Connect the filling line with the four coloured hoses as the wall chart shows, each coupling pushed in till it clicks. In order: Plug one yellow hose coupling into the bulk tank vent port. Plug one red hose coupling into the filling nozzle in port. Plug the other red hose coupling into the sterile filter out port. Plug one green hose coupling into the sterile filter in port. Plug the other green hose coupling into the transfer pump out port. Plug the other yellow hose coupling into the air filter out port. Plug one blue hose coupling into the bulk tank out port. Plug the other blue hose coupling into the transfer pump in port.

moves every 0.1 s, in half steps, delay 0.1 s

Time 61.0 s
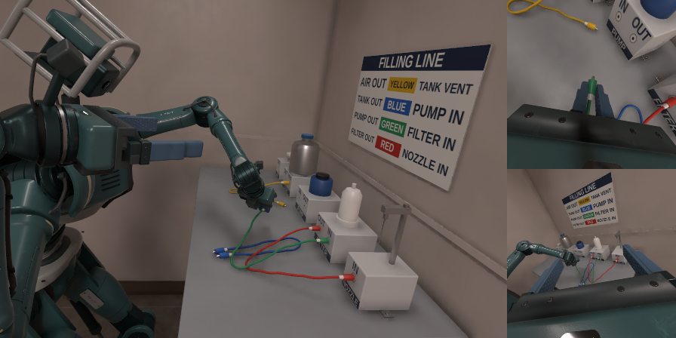C517 R475523360571507570569508428110e432594320 L522607494534572560587500451015e465533516

L537494529500536498500
L539498529500536498500e482506553
L539498529500536500500e483518555
L539500529502536500500e482516551
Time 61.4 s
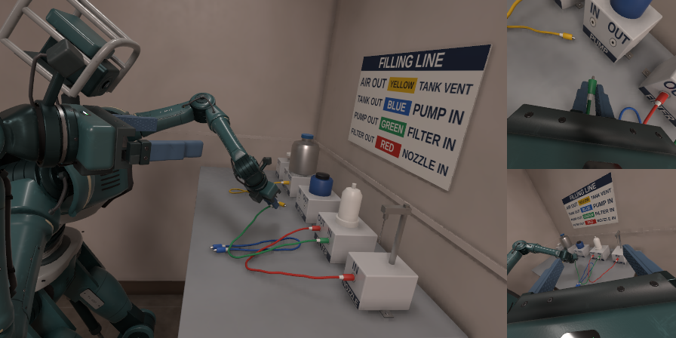C517 R475523360571507570569508428110e432594320 L532606501551572547568499426015e461531526

L537500529502536498500e479510547
L537502529500536498500e479520549
L537504529500534500500e478530551
L537508529500534500500e480522541
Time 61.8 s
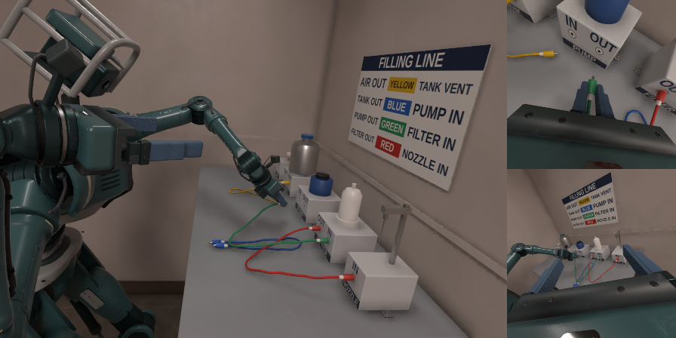C517 R475523360571507570569508428110e432594320 L540606507562572532546500411015e457535536

L536510525500536498500
L533512524500534498500
L529514523500530500500
L522512518500522500500
